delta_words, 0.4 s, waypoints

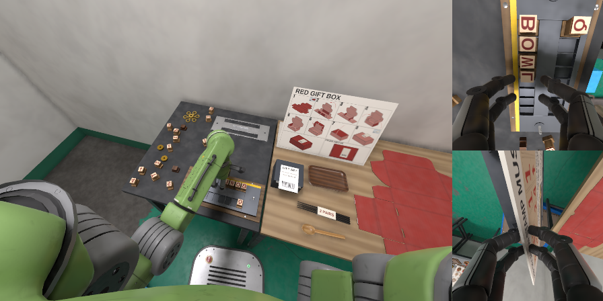R 656 433 -214, 34 93 -15, 0 16 99, 0, tips 19 -7 146, 18 7 146, -18 7 146, -18 -6 146. L -20 672 320, 0 100 1, -28 1 -96, 40, tips 18 28 146, 18 -28 147, -18 -27 147, -18 28 146. Base. Head 8 55. Camera 1550, 0 82 57, 100 0 0

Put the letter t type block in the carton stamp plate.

R left 1 up 2 tipaway 0 open 1t500524485i499464475m499465477r499537472 L left 74 up 19 away 32 tipnear 3 cw 11 tipright 2t500500500i500500499m500500499r500500500 B500500500
